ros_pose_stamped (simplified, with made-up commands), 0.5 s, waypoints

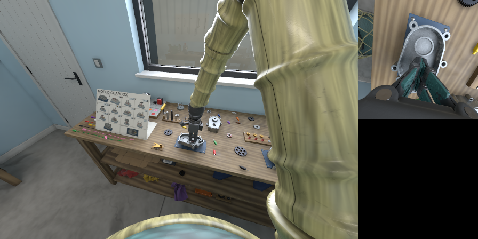R 639 -161 56, 1 0 -100, 92 -39 0, 0. Base. Camera 133 -10 619, 78 -10 -62, -13 -99 0
pose: {position: {x: 0.6389, y: -0.1615, z: 0.0561}, orientation: {x: 0.832, y: 0.554, z: 0.003, w: 0.000}}
gripper: {position: 0.0000}
base: {forward: 0.0000, left: 0.0000, turn_left: 0.000}

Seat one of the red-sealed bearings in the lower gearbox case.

pose: {position: {x: 0.6411, y: -0.1746, z: 0.0893}, orientation: {x: 0.832, y: 0.555, z: 0.004, w: -0.003}}
base: {forward: 0.0002, left: 0.0000, turn_left: 0.000}
